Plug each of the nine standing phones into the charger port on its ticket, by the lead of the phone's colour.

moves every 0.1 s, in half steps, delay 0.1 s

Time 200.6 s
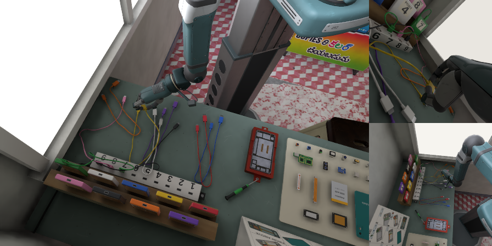C563 R477687354461591486412458476004t518533607i518559608m507545563e522563372

R497496458466510497500
R497494458466510497500
R497494458464510496500
R497496458464510496500
R496496459464510496500
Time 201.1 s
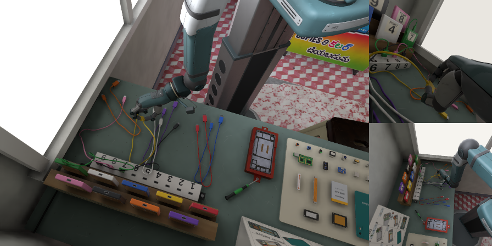C563 R476685342461584461409458499004t518533607i518559608m507545563e523566367

R496496459464508496500
R497496458464508493500
R498496459464508493500
R497496458464506493500t501508496
R496498459464506493500
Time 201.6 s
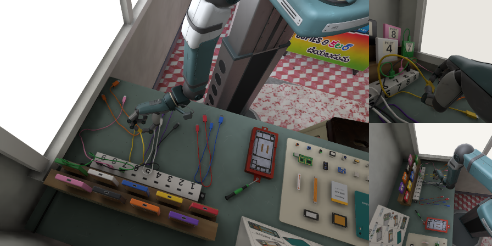C563 R475684331462570440408465517004t518533607i518559608m507545563e526571362

R496498459464506493500
R498496459465504491500
R498498459465504491500
R497498461465504491500
R496498468472502492500
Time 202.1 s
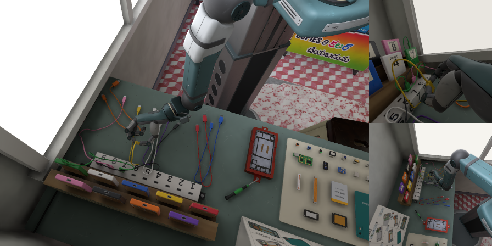C563 R474682318464548420407483532004t518533607i518559608m507545563e529577357

R497498476481502494500
R499500489490502497500
hold
R500498500500500500500
hold
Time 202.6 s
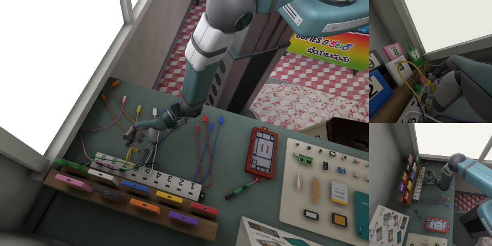C563 R473682315464541416407488534004t518533607i518559608m507545563e530579356

hold
hold
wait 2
R496506486497498500500
R492512472493498502500
R489514461492496503500
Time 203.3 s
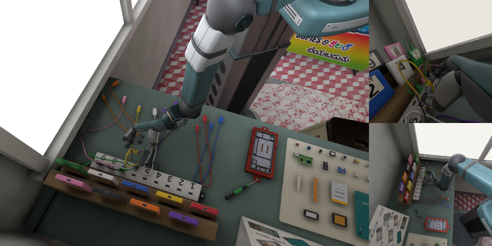C563 R473683312465539415406489533004t518533607i518559608m507545563e531581355

R488516456492496503500
R494514452493494502500
R502512452494494500500
R507508458497494500500
R508504472500496500500
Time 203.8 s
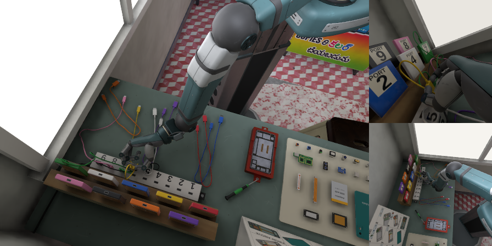C563 R472686299469534411405489529004t518533607i518559608m507545563e535590352

R505500485
hold
R501500498500500500500
hold
hold
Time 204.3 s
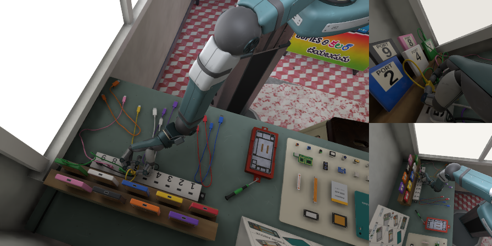C563 R473686297470534411404489528004t518533607i518559608m507545563e536590351

hold
hold
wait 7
R500502500t501512494i503487493
Rt501513493
R500504500i500487492
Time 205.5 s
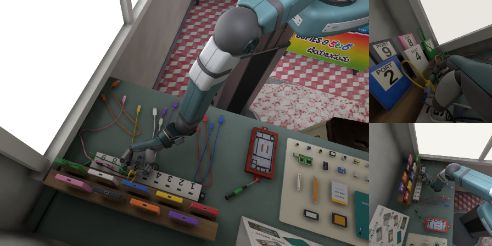C563 R473687297470534411404489528003t517533607i527557608m507545563e536590351

R500504500i494488493
R500506500
R500506500
R500506500t503513493i499486492
R500506500
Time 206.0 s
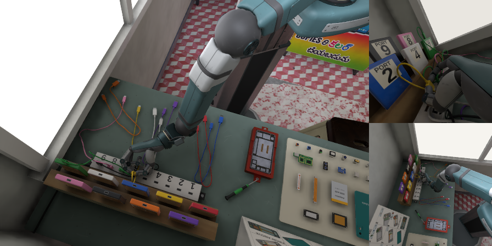C563 R472688297470534411405489528004t517533607i519559609m507545563e536592351

R502508501
R502512501
R502512501
R502512501
R501512498
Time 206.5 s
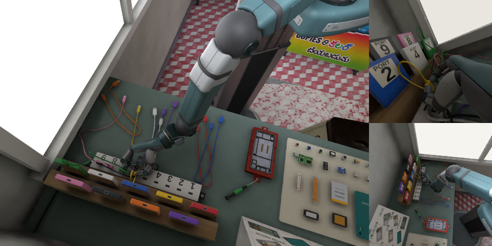C563 R472689298470534411405488528004t519533607i518558609m507545563e536593352

hold
hold
hold
hold
hold
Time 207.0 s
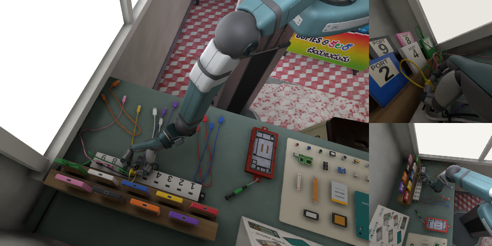C563 R472689298470534411405489528004t520533607i518559609m507545563e536593352

hold
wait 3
R501502498
R500500500500500500500t499511495i502489494m500499503
R500498500t498504498i500497497m500499506
Rt498500500i500503499m500498508
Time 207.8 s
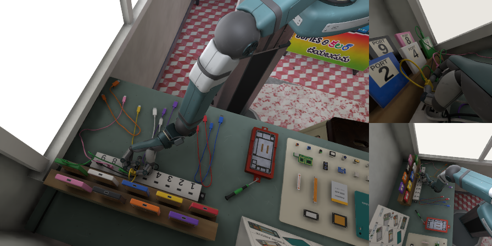C563 R472689298470534411405489528004t519533607i518559609m507544566e536593352

Rt498499500m500499508
Ri500503499m500498504
R501500498m500501503
Rt499500499
hold
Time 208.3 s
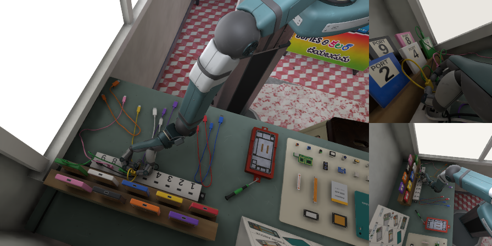C563 R473689298470534411405489528006t517532606i518563607m507543574e536593352

Rt500498500i499502500
R500494500498500496500i499501500
R500486500496502489500
R500480500496502486500
R501482498496502486500
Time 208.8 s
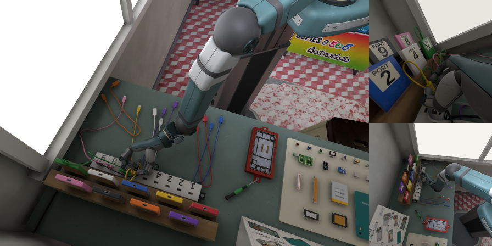C563 R473686298471534410404497529009t517530606i518564607m507544574e535588351

R501488498498502490500
hold
hold
Rt500504500i500497500
Rt500505500i500496501
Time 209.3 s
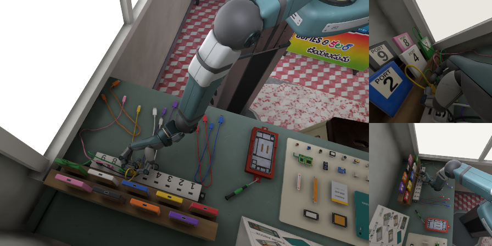C563 R473685298472534410405500530008t517531606i518563607m507544574e535585350

Ri500495500
Ri500495500
Ri501495500
Rt500501500i500495500
Rt501502500i501495500
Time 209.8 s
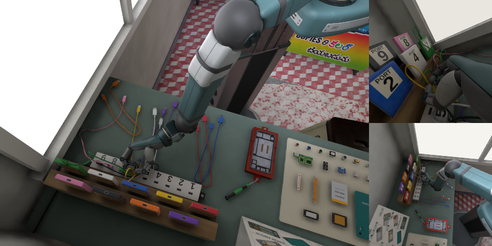C563 R473685298472534410405500530000t517536607i519555608m507544574e535585350

Rt501503500i501495500
Rt500503500
Rt500500499i500498499
Rt500507496i501492495m500500498
Rt502513492i503486491m500500497
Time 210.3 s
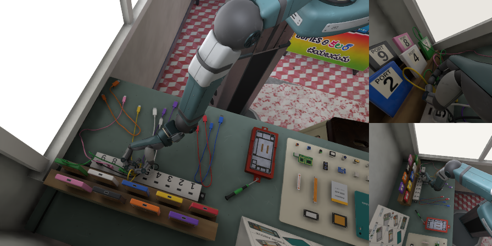C563 R473685298472534410405500530000t518536607i519553609m507544573e535585350

R500500500t502516490i504484489m500500497
R498500499m500500497
R498502496t502517490i504484488m500500497
R497504495m500500497
R497506495500500500500m500500497
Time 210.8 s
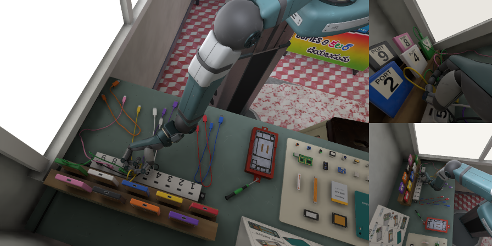C563 R472685297472534410404500530000t518538606i519551608m507544568e535586350

R498510499
R502514501m500500497
R503518503
R503522503m500500497
R503524503
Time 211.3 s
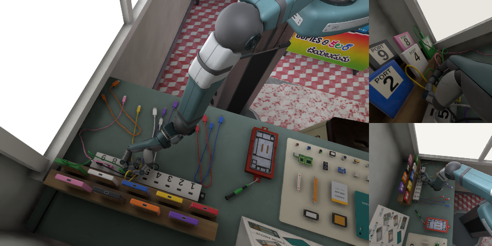C563 R472687297472533410404499530000t519538605i519551608m507544564e535588350

R503522503
Rm500501499
hold
hold
R505508504t500514492i503486490
R505502504t500508496i502494495m499500502
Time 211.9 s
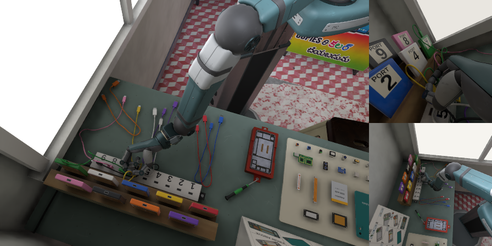C563 R471687297472533410404499530000t519538605i519551608m507545563e535588351

R503500503t499499500i500504499m499499508
Rt498495501i497509500m499499511
Rt498494501i495510500m500499508
Ri497508500m500500504
Rt500498500i499503500
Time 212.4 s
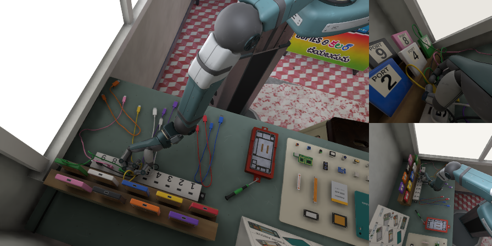C563 R472687297472534410405500530003t518534606i518560607m506544573e535587350

Rm500500501
R502500504i500499501
R509494526500502500500
R517484551503506500500i500499500
R520468572510508501500
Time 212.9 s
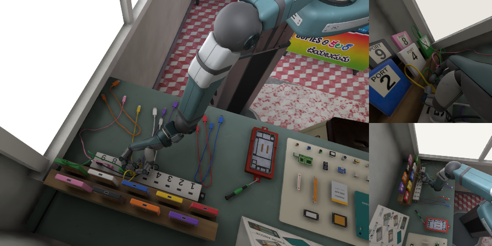C563 R474685303470535411405499532005t518533606i518561608m506543574e533584352

R516456582517508502500
R508464583526506504500
R500478579533502505500t499494500i499506500
R496488573537500506500t499491501i499509500
R494494569539498504500
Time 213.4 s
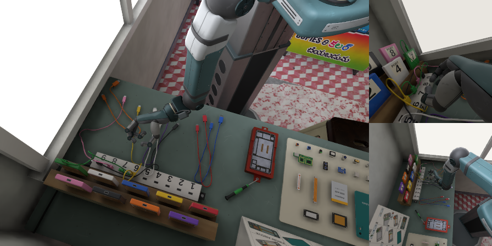C563 R475678323465552422407489534009t517530606i518564608m506543574e526568360

R494498569537498503500t500496500
R492500570537498503500
R491502569538496501500
R491502566537496500500
R492504567538494499500
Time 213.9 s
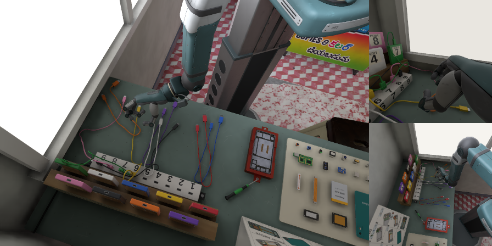C563 R473679342465575444406476526018t517524606i517570608m506543574e523560369

R492504567538494499500
R489504567537492497500
R489506567536492494500
R491506569536490494500
R490506570536490494500
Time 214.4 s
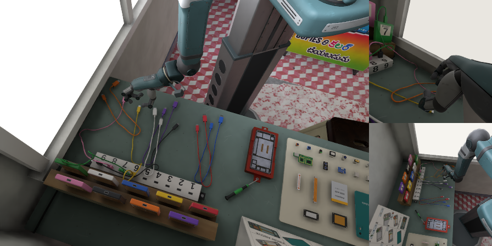C563 R471681361471591471404472510018t517524606i517570608m506543574e521554379

R490506570535490493500
R489506567533488492500
R491506556528490492500
R495504543520492496500
R498502524510496498500
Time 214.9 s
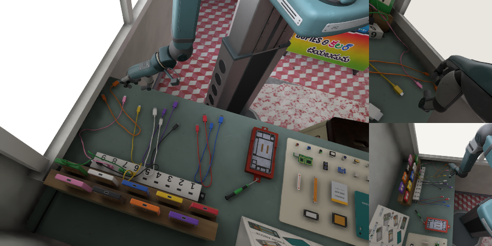C563 R469683379478598497403478492018t517524606i517570608m506543574e520551388

R498500509
hold
R500498500500500500500
B501500499
R500500500 B507500489
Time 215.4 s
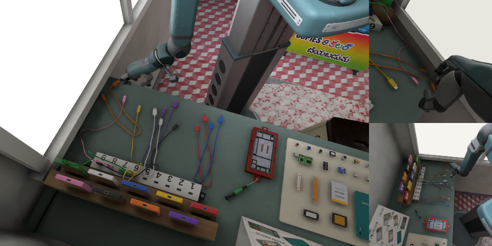C563 R469683380479598498403479491018t517524606i517570608m506543574e520550389

B517500471
R500500500 B526499454
B531498446
B531499448
B524499462
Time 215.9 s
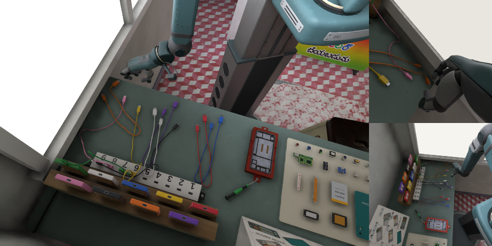C563 R469683388479598501402479505018t517524606i517570608m506543574e521550389

B512500479
R501500503
R501500503
hold
hold
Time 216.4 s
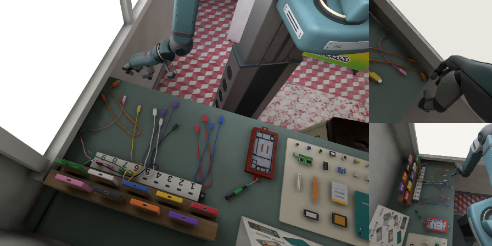C563 R470683390479598502403479510018t517524606i517570608m506543574e521550389

hold
hold
hold
Rt507503502i499505503m500500502
Rt530519502i499523509m499503521
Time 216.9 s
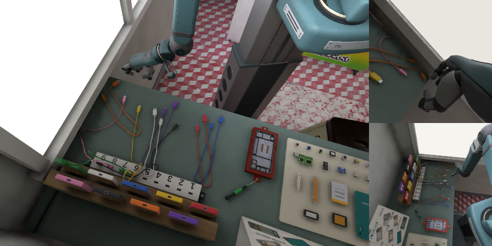C563 R470683390479598502403479510018t517524606i517570608m506543574e521550389

Rt546538493i501551503m497538549
Rt542554479i505561488m498592537
Rt516558468i510547481m499600507
Rt493547470i509520488
Rt490526481i506506495
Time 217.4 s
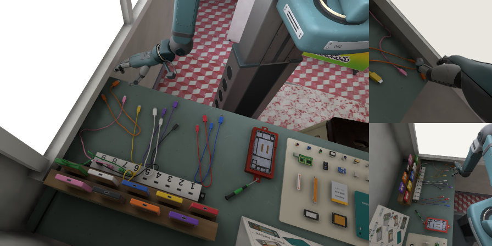C563 R470683390479598502403479510037t570586585i523639601m504636617e521550389

Rt492510492i503498501m501501498
Rt494497506i502491508m501464517
Rt491487516i502482515m501412506
Rt483480519i502478516m501401462
Rt479482514m501435442
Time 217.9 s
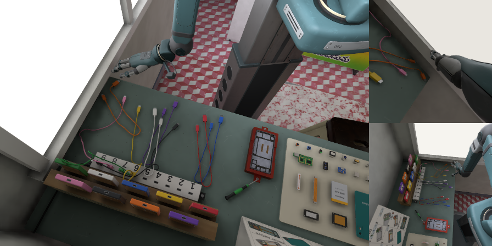C563 R470683390479598502403479510000t553595585i528628611m505582624e521550389

Rt482489506i501491505m500479455
Ri500492504m500498484
Rt496497501m500500493
Rt500497501m500501495
R496508502501500503500t500498500
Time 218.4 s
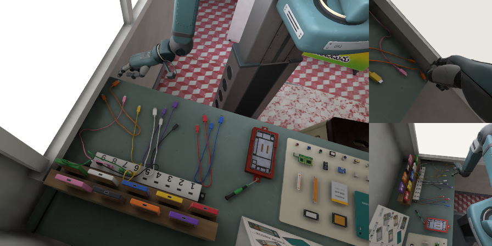C563 R470683390479598502403479510000t532580594i529611621m505540566e521550389

R491522508501502505500
R483534513501502507500
R479542516501502510500
R479546516502504513500
R477546517502504513500
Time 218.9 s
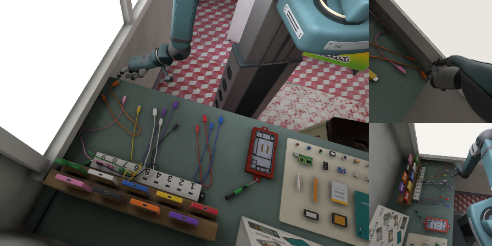C563 R465692393472596504405471512000t532578594i529610621m505541564e520563390

R474542517501502510500
R470540517501502507500
R474534513500502504500
R482528508
R491520504
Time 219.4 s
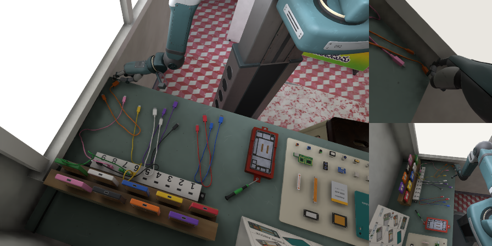C563 R459702397467594505407466513000t532578594i529610621m505541564e521576392

R497516501
R504508498
R512502491
R520500486500498500500
R523500483502496501500
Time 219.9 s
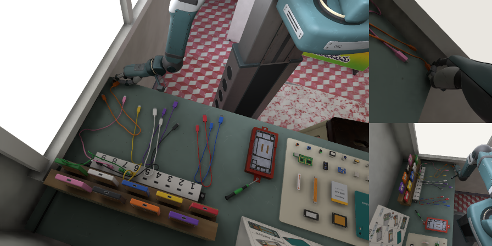C563 R459704396466594504407466513000t532578594i529610621m505541564e521578391

R523500483
R523500481500496500500
R520500481
R513500485
R508500491
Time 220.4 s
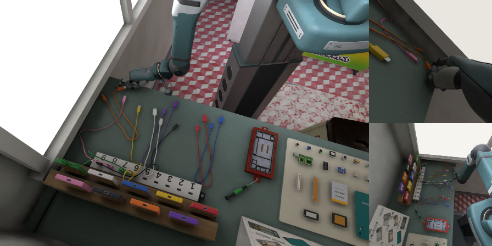C563 R465704391466594504407466510000t532578594i529610621m505541564e521577389

R504500498500500500500
hold
hold
R494496499499500490500
R489492496498498483500
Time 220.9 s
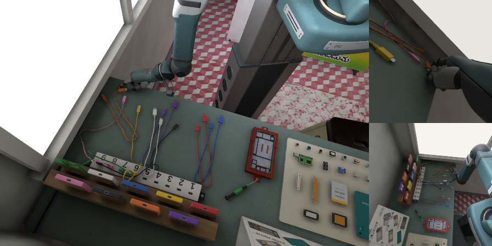C563 R466704391467594503406466510000t532578594i529610621m505541564e521576389

R486488492498498478500
R487488486498496478500
R497490482498496483500
R505494482500496488500
R513496485
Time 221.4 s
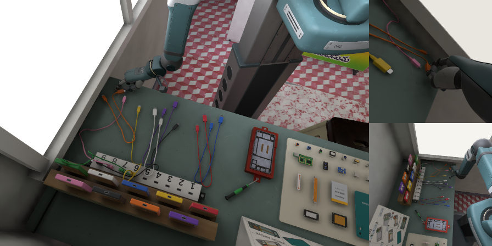C563 R464702387484599502402484507000t532578594i529610621m505541564e520568387

R519498488499498497500
R524500491
R522500494
R518500497
R513500498i500499500
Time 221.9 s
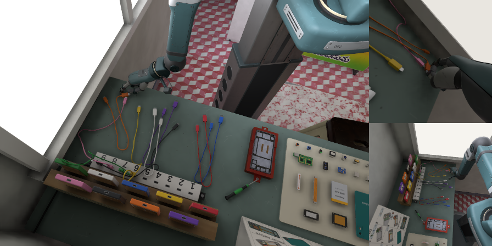C563 R469702385485599501401485506000t532578594i529610621m505541564e520567386

hold
hold
R500500500
hold
R502498501
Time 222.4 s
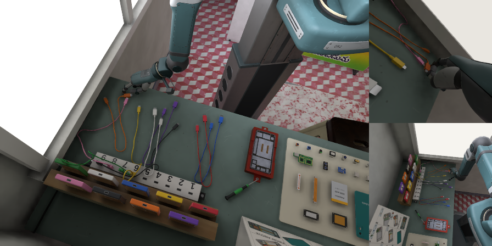C563 R471702385485599501401485506000t532578594i529610621m505541564e520567386

R504488500
R508478498
R519480490500498500500
R531488481500496500500
R537494475500494500500
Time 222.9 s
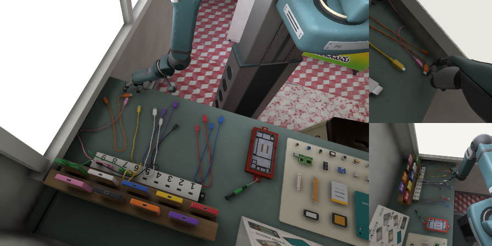C563 R474698384485599501401485505000t532578594i529610621m505541564e520562385

R535502474500494500500
R524512482
R512518491
R504518498
R500512500
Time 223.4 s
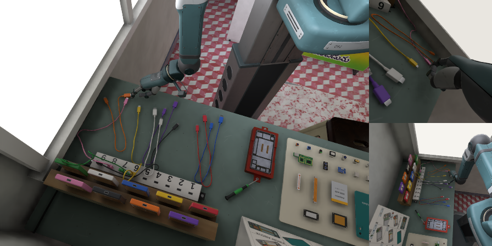C563 R480700379485599500401485502000t532578594i529610621m505541564e520565382

R499506506
R497502514500504500500
R494500522500506500500
R492500526500506500500
R490500526500506500500
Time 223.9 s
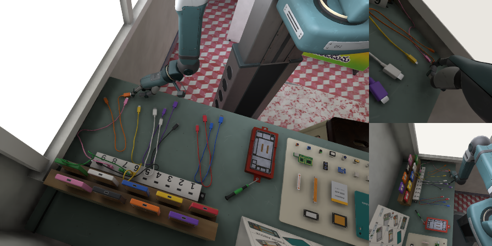C563 R479701383485599501401485505000t532578594i529610621m505541564e520566385

R488500525
R489500519500504500500
R492498514
R495498509
R498500503
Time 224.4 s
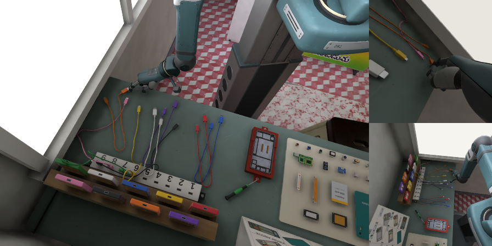C563 R476701388485599501402485509000t532578594i529610621m505541564e520566388

R500500500500500500500
R500500500
hold
R495500504
R492500507500502500500
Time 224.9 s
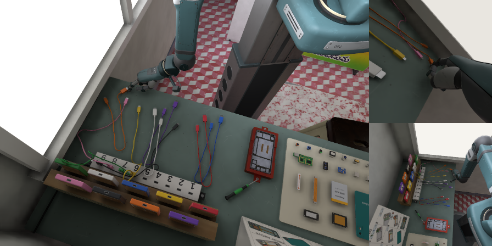C563 R476701388485599502402485509000t532578594i529610621m505541564e520566388

R494498506
R496492502
R497474501497504501500
R495460501494508503500
R491466504486516504500
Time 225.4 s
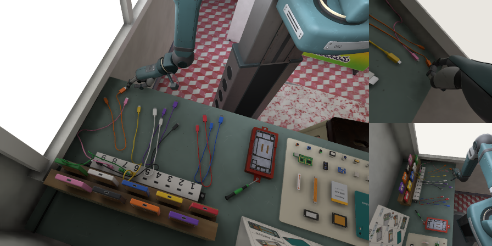C563 R474695389483599498402484514000t532578594i529610621m505541564e520561388

R486480504479522504500
R485492503476524505500
R483496502476524505500
R485500503475526504500
R484500504474526506500
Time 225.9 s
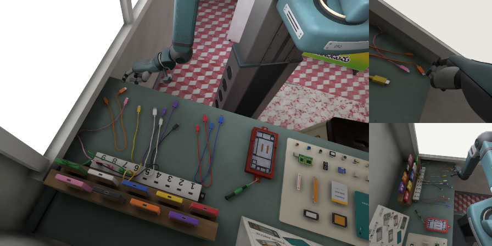C563 R470694389478596482408486537000t532578594i529610621m505541564e520561390

R484500504475524507500
R485500503476524505500
R487500502479520504500
R492500502486514504500
R496500502
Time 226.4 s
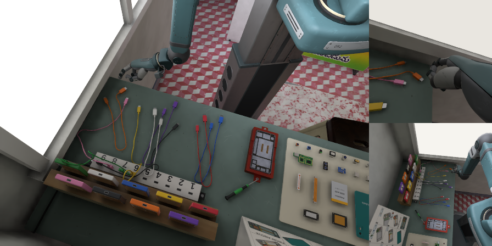C563 R466693389469590469418491556000t532578594i529610621m505541564e520563390

R499500502497502501500
hold
R500500500
hold
Rt500493508i498500501
Rt497472525i493499502m500500503
Rt491443531i491497502m501502507
